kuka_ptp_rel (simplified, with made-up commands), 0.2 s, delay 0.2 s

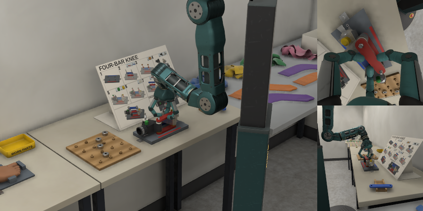R joints 29 -14 120 -35 -86 -120, 267 -176 76, 2 0 -100, 6 100 0, 30, tips 0 -23 135, 22 13 136, -18 11 135. Torso joints 811. Base. Camera -185 1736 1052, 22 -88 -42, -97 -24 -1

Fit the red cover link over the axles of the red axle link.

PTP_REL {A1 -0.01, A2 0.08, A3 0.26, A4 0.01, A5 -0.29, A6 -0.19}
GRIP(14.8)
